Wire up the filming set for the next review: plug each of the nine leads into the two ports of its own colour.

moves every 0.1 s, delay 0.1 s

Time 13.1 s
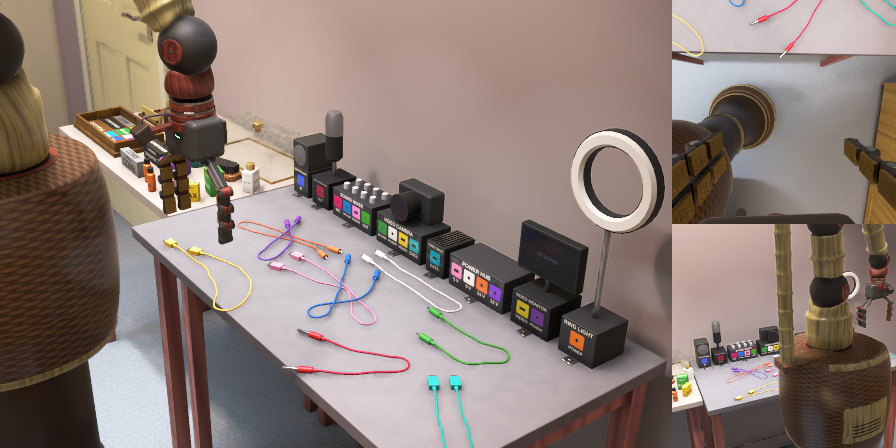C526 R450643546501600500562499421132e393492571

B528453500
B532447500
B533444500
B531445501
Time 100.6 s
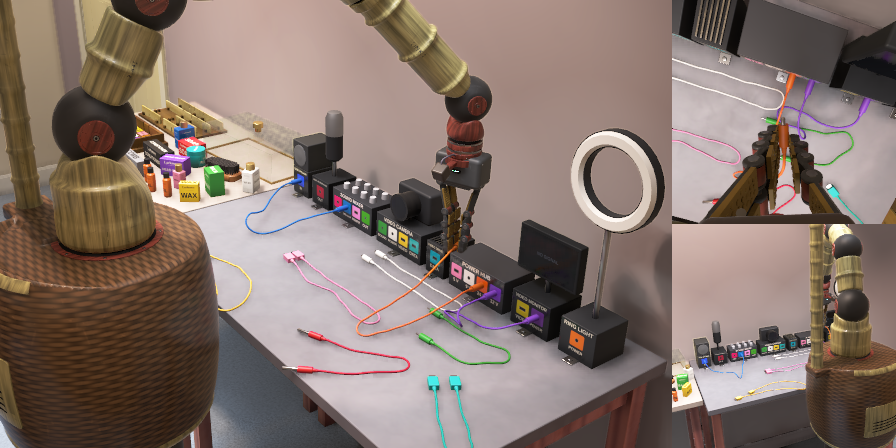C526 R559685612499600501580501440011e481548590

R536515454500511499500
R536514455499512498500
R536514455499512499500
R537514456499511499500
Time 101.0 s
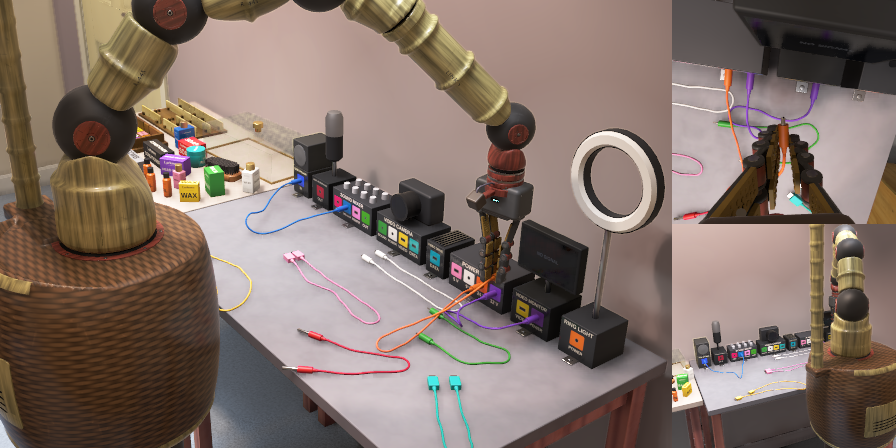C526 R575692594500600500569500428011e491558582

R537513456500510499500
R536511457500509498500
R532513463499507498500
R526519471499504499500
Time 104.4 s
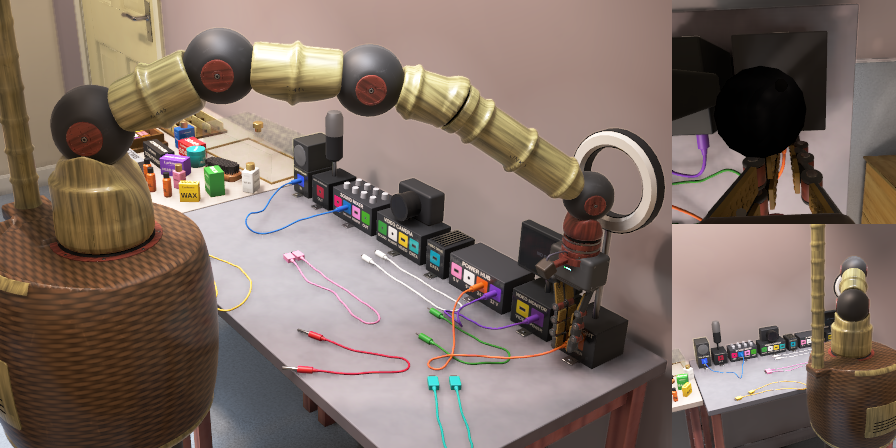C526 R602713577500600500558500418011e509594573

R513493509
R512493509
R509494506
R505495504501500497500
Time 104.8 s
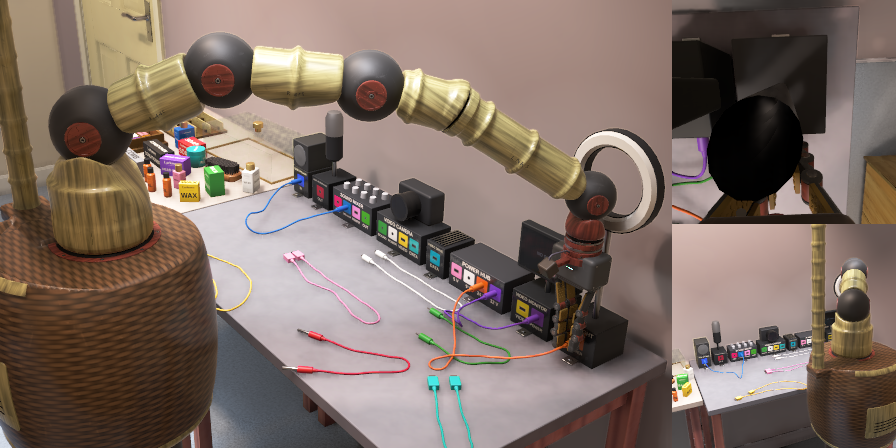C526 R602713578499600500558501418011e510596574

R501497501500500498500
R497498499500500499500
R496498499
hold
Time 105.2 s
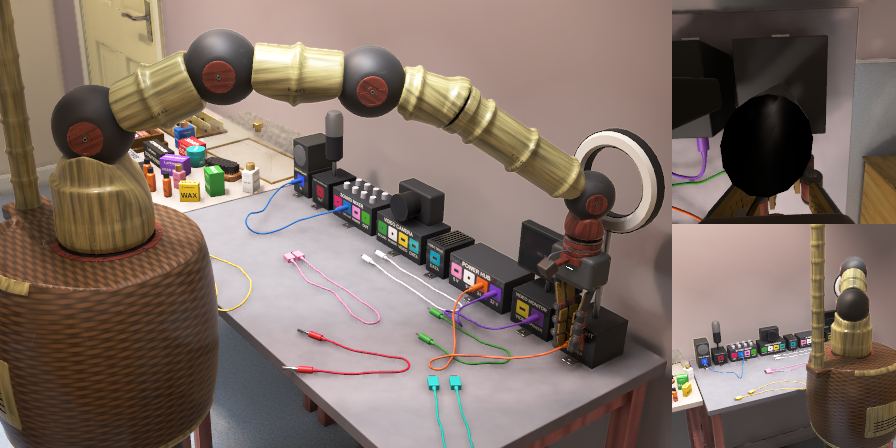C526 R602713578500600500558500419011e509593574

hold
R497498500500500500510
R498498501500500500509
hold
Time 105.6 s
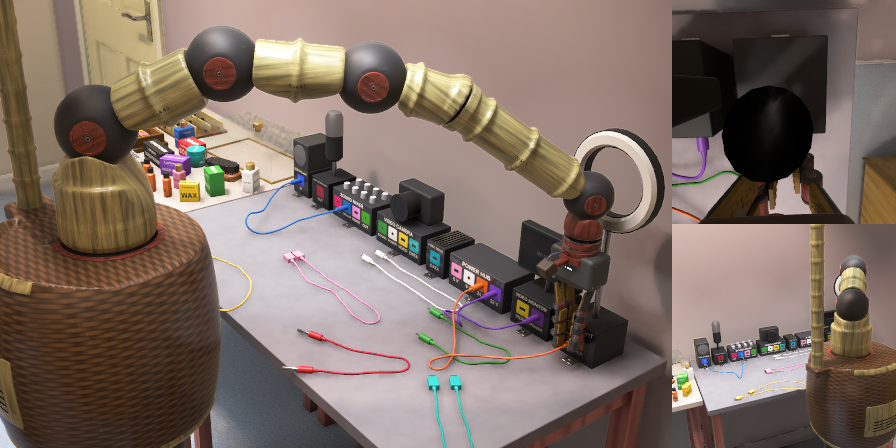C526 R602713578501600500558500419011e509592573

R498498500
hold
hold
hold
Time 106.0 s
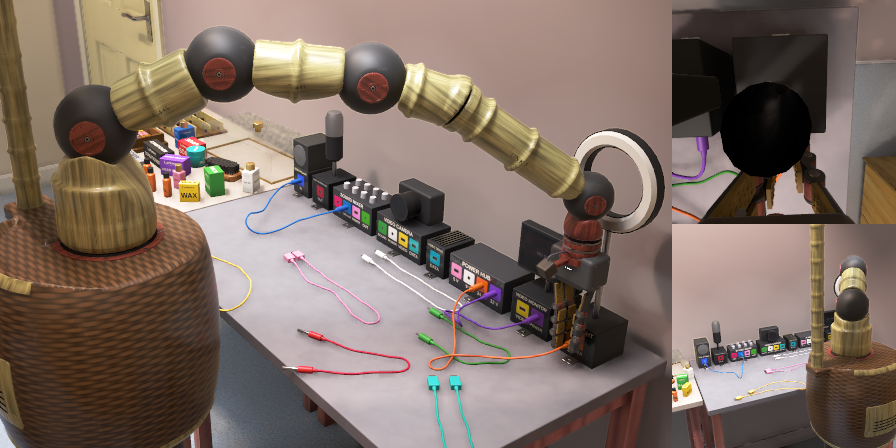C526 R602713577500600500558500418020e509593573

hold
hold
R496492499
R493484497
R488469494
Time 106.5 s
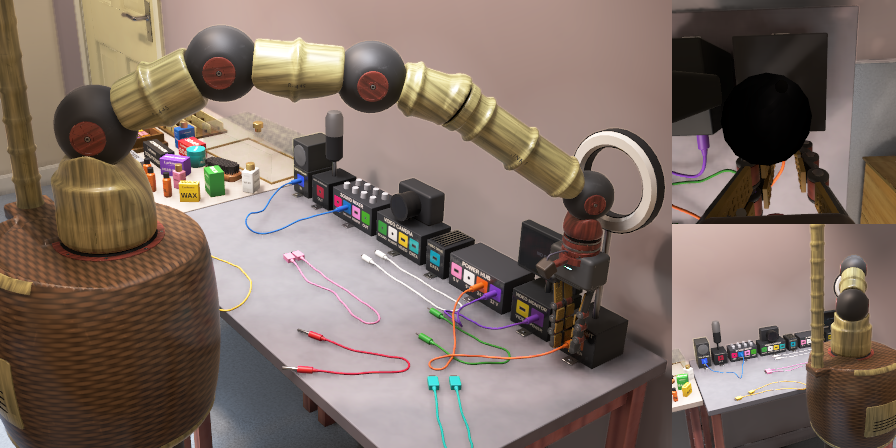C526 R601711577500600500558500418020e508590573

R482459492500497500530
R473455494500490500500
R464459498500482500500
R456471506500471501500
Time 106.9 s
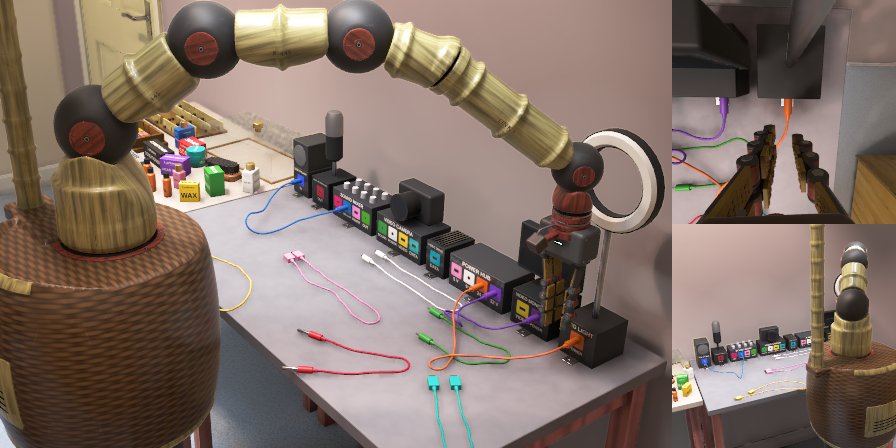C526 R592696574502600500568499426020e500570572

R451482513500462501500
R447493519500456501500
R447496521500454501500
R447498521500453501500
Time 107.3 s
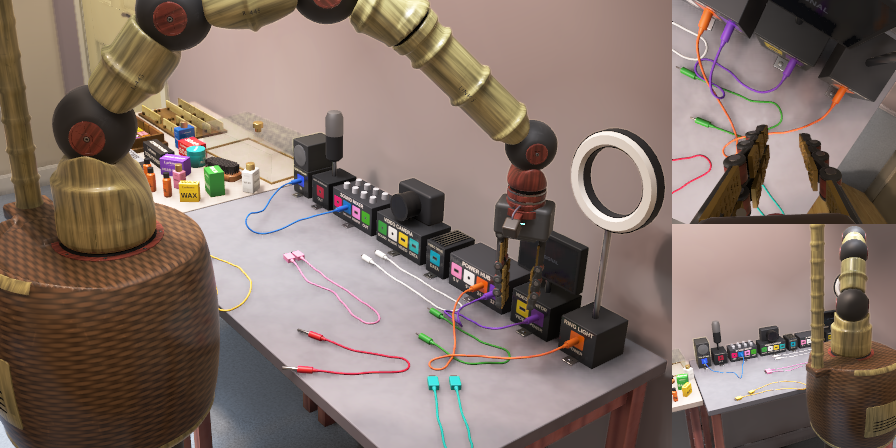C526 R572691580501600500597499474046e489555575

R448499520500453501500
R448504520500454501500
R450511520500456501500
R458522516500463501500
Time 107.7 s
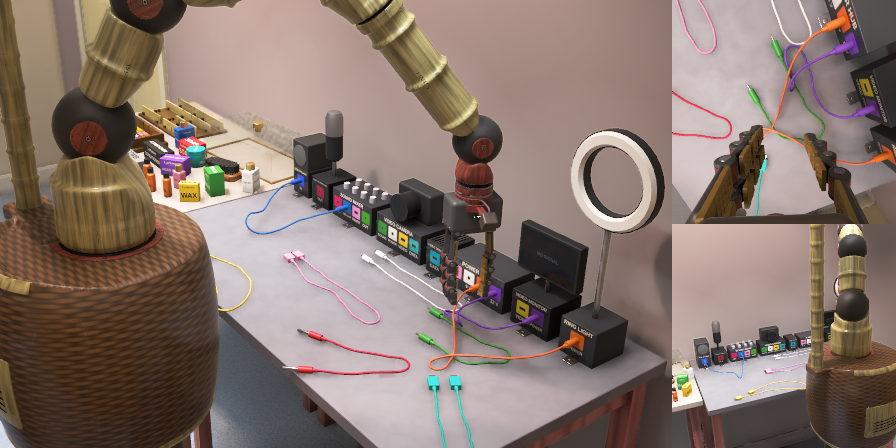C526 R552694588501600500593499537050e480547579

R469529512500472501500
R481528507500484501500
R491519504500492501500
R497507501
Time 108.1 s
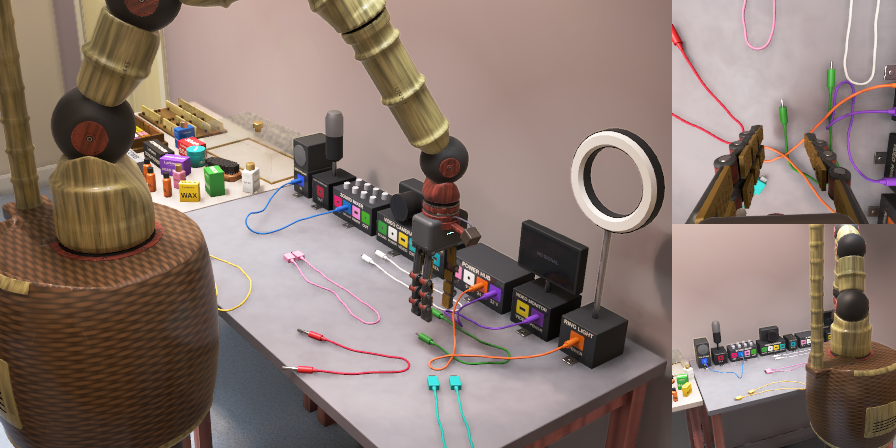C526 R543705591500600500579500561050e481551582

hold
hold
hold
hold
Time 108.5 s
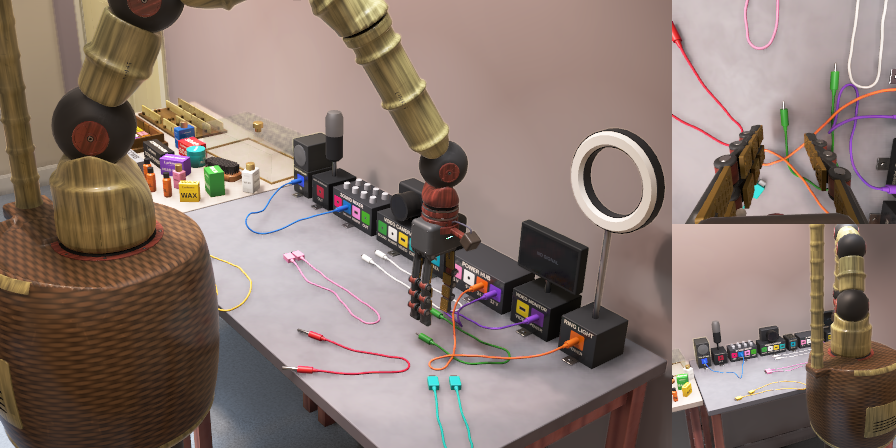C526 R543705591500600500579500561050e481551582

hold
hold
R499499500
hold
hold
R499498500
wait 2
R498505501500501499476
R498514502
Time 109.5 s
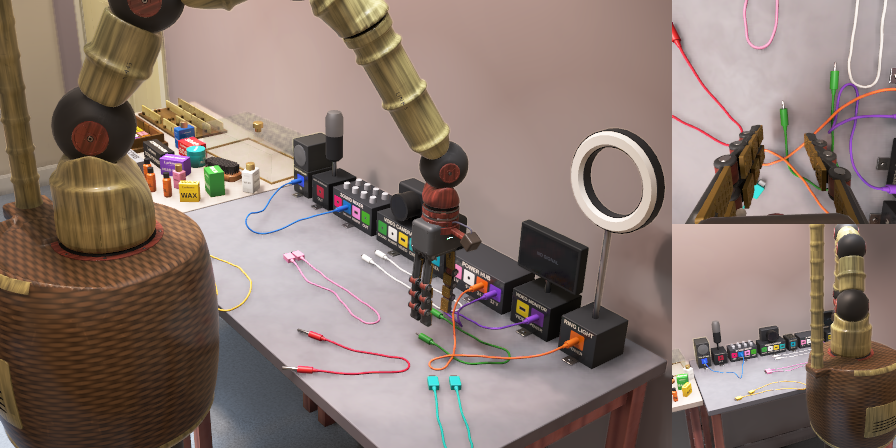C526 R543705591500600500579500561050e481551582

R497527503501501500500
R498534503501501500500
R497531502
R498522501
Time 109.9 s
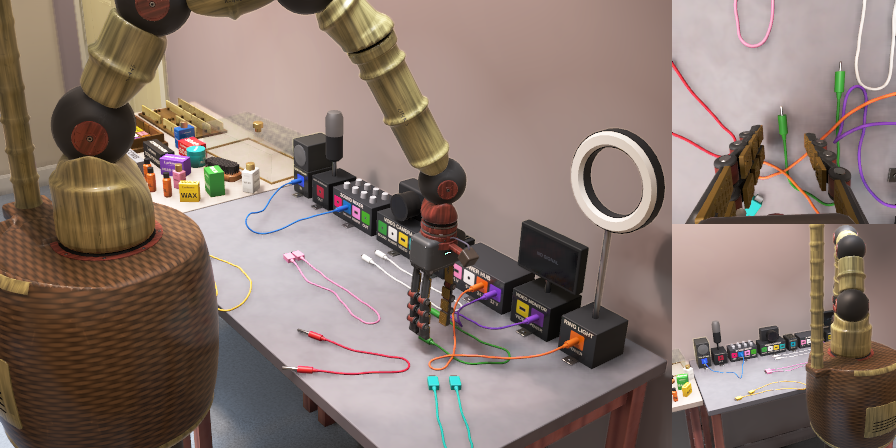C526 R543717592499600501580500560046e487560583

R499511501
R498506500
hold
R499501500500500500490
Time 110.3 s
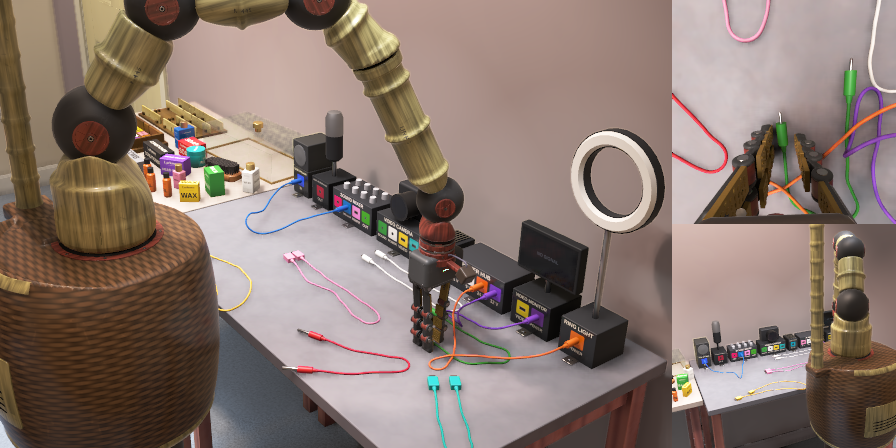C526 R543721593500600501580499560026e488563583

R499501500500500500490
R499501500500500500490
hold
hold
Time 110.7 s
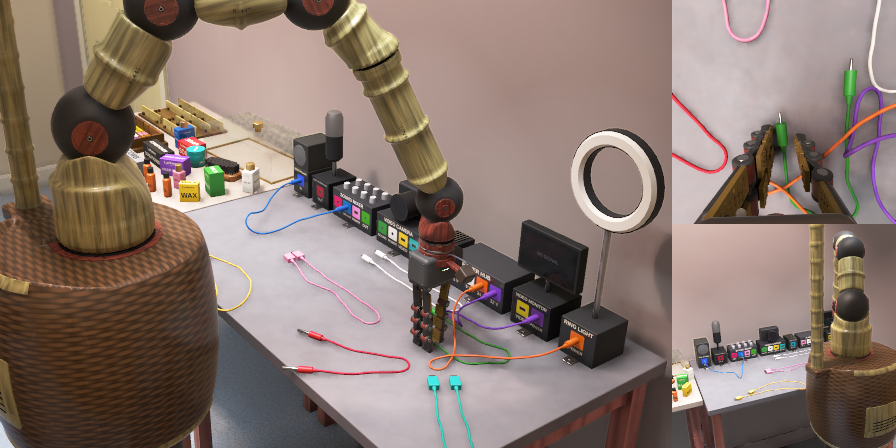C526 R543721593500600500580500560026e488563583

R498501499500500500476
hold
hold
hold
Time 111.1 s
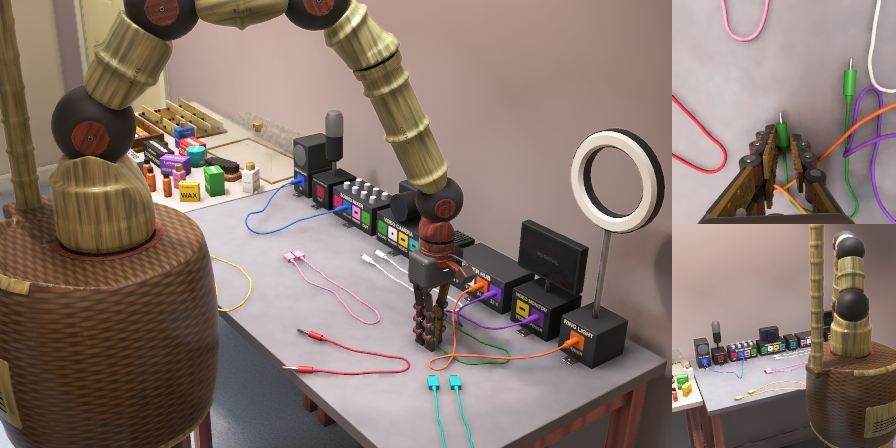C526 R543722593500600500580499560015e488563583

hold
hold
hold
hold
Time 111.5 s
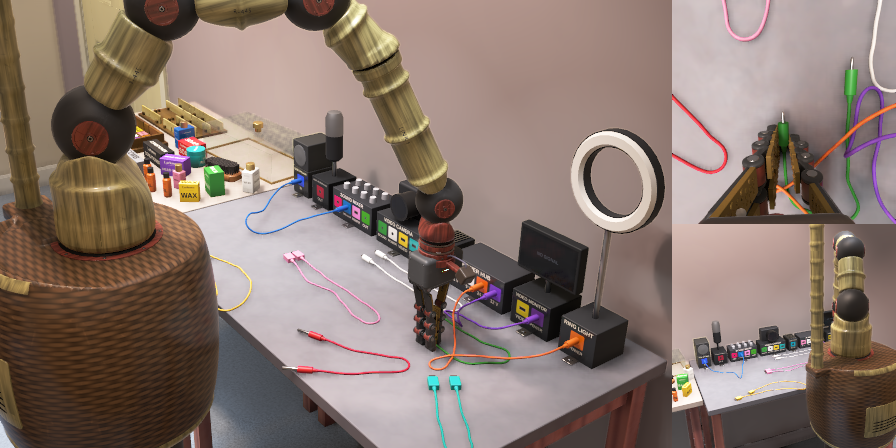C526 R543722593500600500580499560011e488563583

hold
R498494500
R498487501
R496474503500502500500
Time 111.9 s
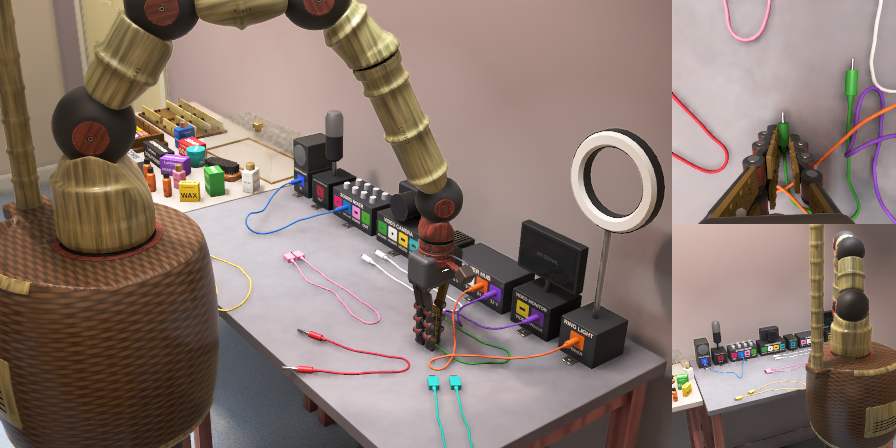C526 R542721592500600500580500560011e488562583

R490464505500504500500
R481461510500508500500
R473465516500511500500
R466477521500515501500
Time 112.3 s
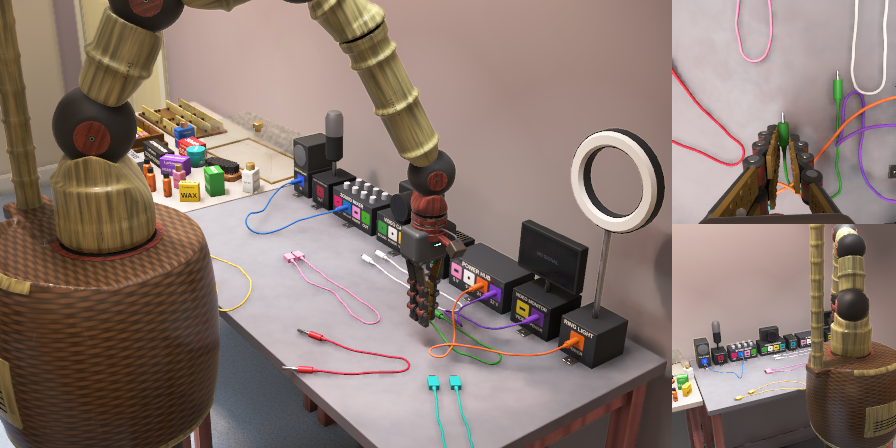C526 R536707596501600501586499551011e478549584

R463489523500517501500
R461499524500518501500
R462503524500517500500
R460503524500517500500
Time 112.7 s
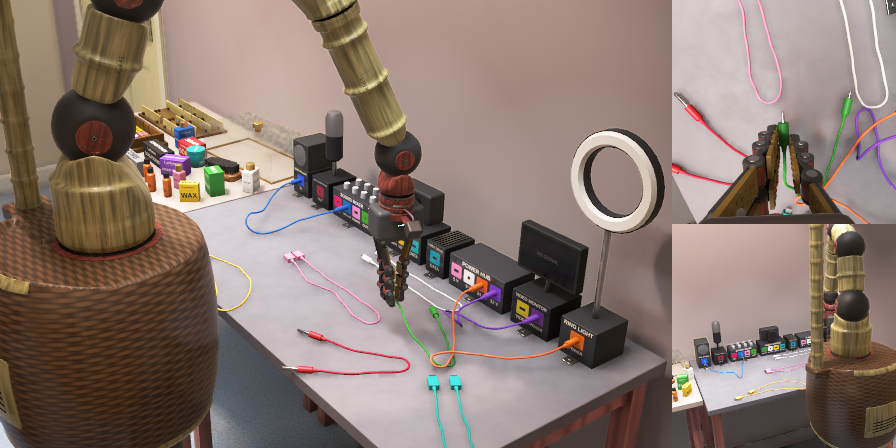C526 R521705605501600500596499530011e471544590

R460500523501518500500
R461498523501518501500
R461498523501518501500
R464499526500518501500
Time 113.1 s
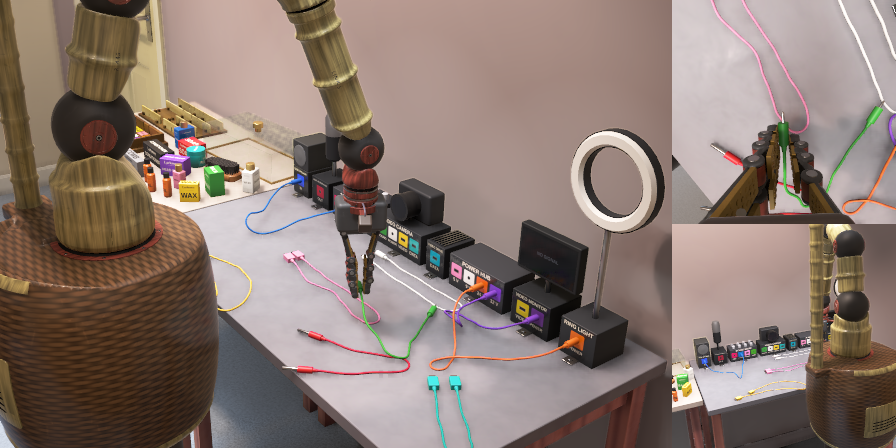C526 R506705615501600500600499505011e464541596

R467499528500518500500
R473498531500517500500
R479497535501517501500
R487495540501518501500
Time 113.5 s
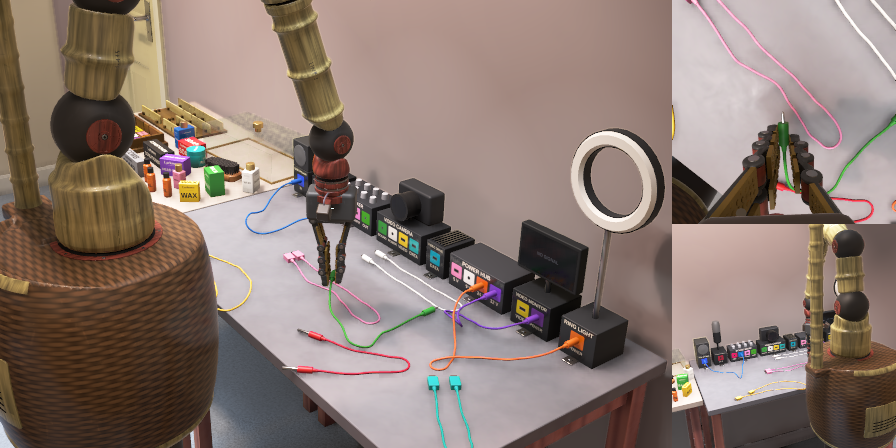C526 R494705627501600500598499481011e457540604

R493493544501518501500
R499492549501518500500
R505491553501518500500
R509490555501518500500
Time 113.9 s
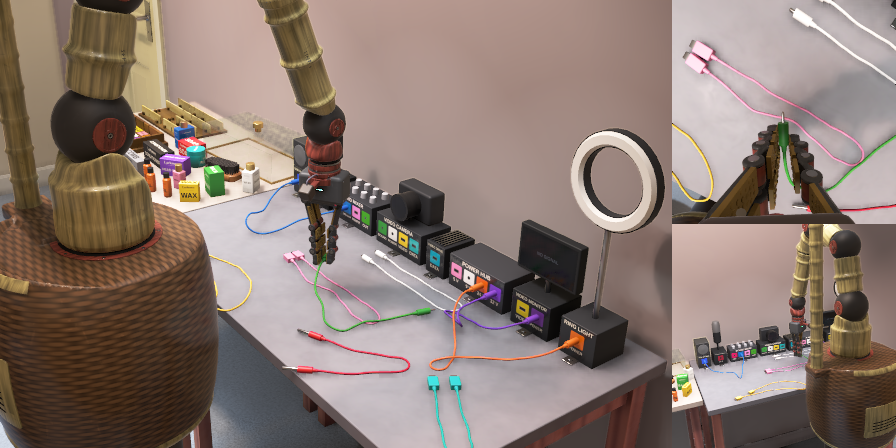C526 R492703644501600500592499460011e455540611

R510490555501517500500
R511490556501517500500
R511490556501518500500
R510490555501518500500
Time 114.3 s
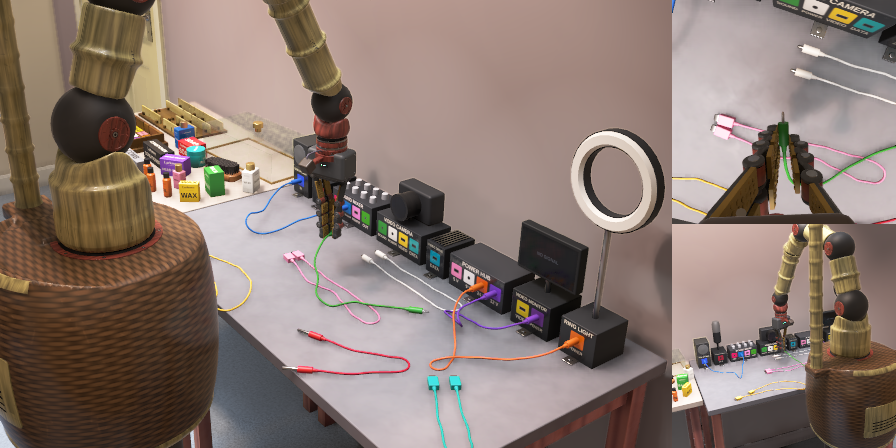C526 R496699670500600499577499436011e454545624

R510491555501517500500
R510493555501515500500
R510496553501513500500
R509506546501509500500
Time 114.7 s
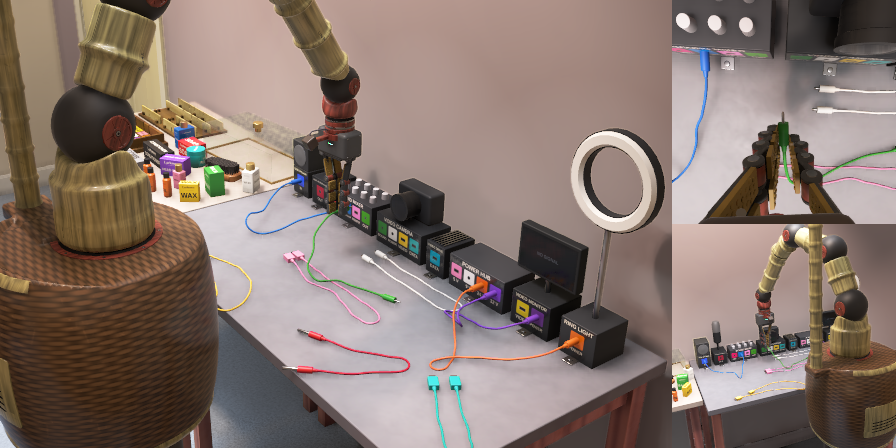C526 R500697692500600499562500421011e454552635

R509516537501505500500
R508529524
R508534514501501499500
R505530505
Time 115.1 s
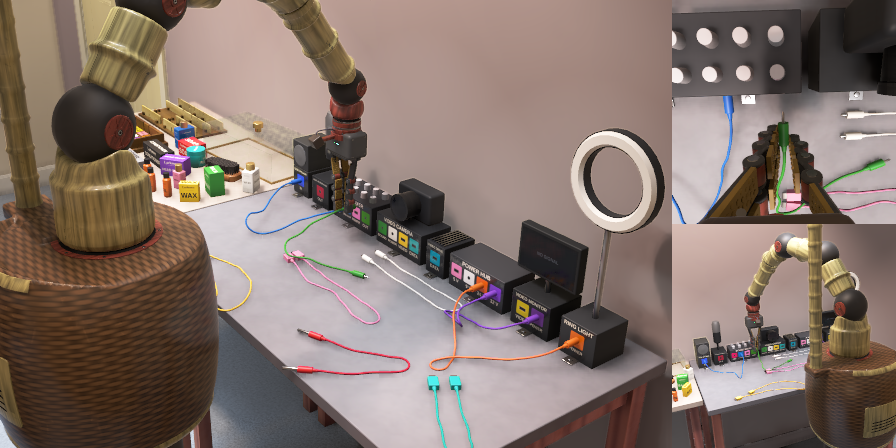C526 R503708704499600499558500418011e458564644

R503519501
R501508498
hold
R499499498
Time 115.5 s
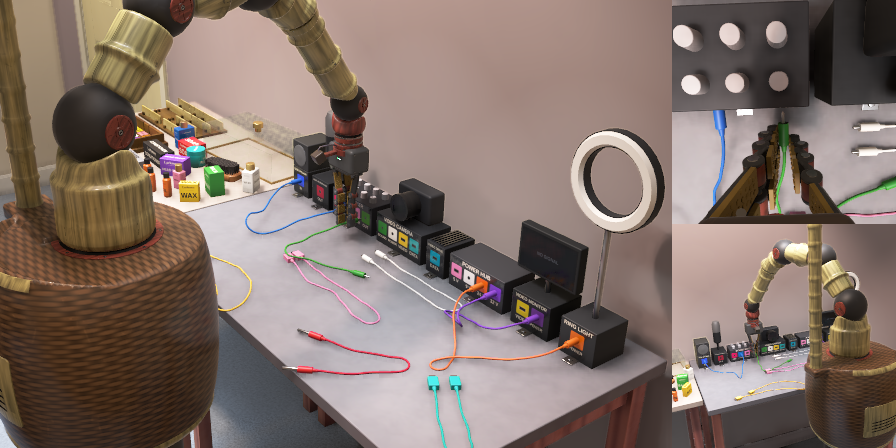C526 R504713705500600500558500418011e459568645

hold
hold
hold
R500498498
R500498497
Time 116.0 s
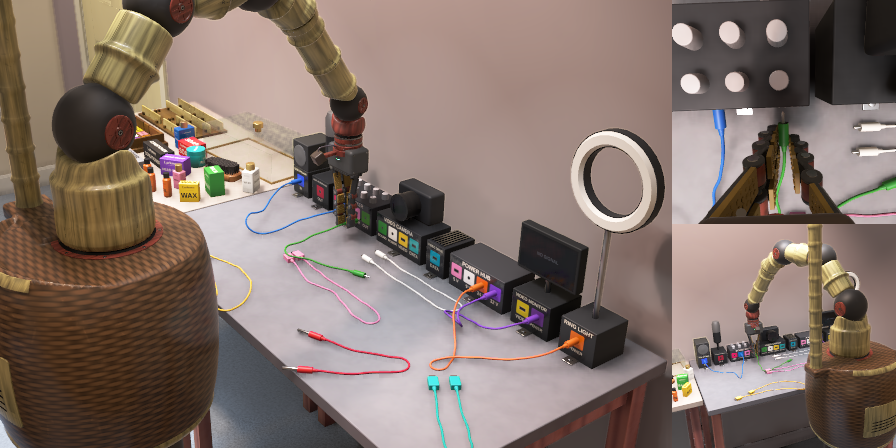C526 R504713705500600500558500418011e459568645

hold
R500498498
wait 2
R502498500501500500500
R504498501
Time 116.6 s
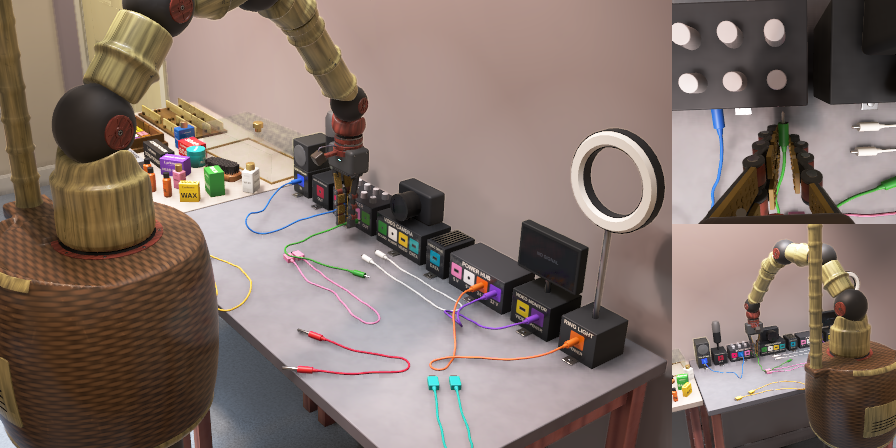C526 R504713705500600500558500418011e459568645

R505497501
R504498501
R504498501
R504498501
